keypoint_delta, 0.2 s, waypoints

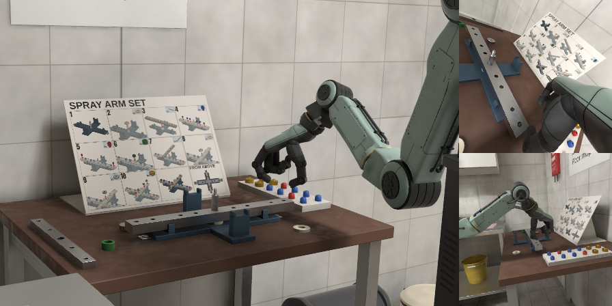R 139 410 1709, -1 100 0, -89 0 46, 31, tips 21 20 134, 22 88 131, 8 52 90, -14 49 79. Base. Camera 487, 1 19 98, 100 -3 0

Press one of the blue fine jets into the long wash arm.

R539500533492500509507500490t501508495i501491499m500500500r500500500 B500500500
